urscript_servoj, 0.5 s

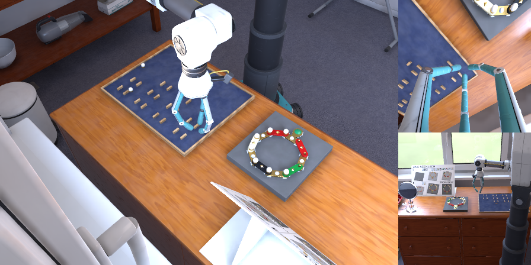R joints -4 44 -2 104 43 -95 60, 401 -490 71, 0 0 -100, 66 -75 1, 20, tips 0 -17 199, 14 8 199, -14 8 200. Torso joints 548. Base. Camera 998 -736 837, -58 24 -78, 42 91 -3
servoj([-0.0718, 0.7618, -0.0339, 1.8236, 0.7487, -1.6567, 1.0462])
rq_move(225)
set_thumb([0.000, -0.017, 0.199])
set_index([0.014, 0.008, 0.199])
set_middle([-0.014, 0.008, 0.200])
set_torso([0.548])
set_base([0.000, 0.000, 0.0000])

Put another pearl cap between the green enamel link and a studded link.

servoj([-0.5573, 0.7721, 0.2077, 2.1379, 0.7536, -1.5615, 0.8627])
set_index([0.015, 0.008, 0.199])
set_middle([-0.015, 0.008, 0.200])
set_base([0.000, 0.000, -0.0001])
